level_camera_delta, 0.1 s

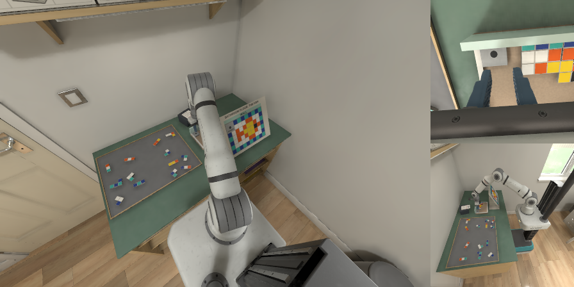R -126 743 735, -1 100 1, 81 0 59, 29. Base. Head -36 51. Camera 827, 0 78 63, 100 0 0

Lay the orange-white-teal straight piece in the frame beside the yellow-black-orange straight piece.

R440496463502500501500 B500500500
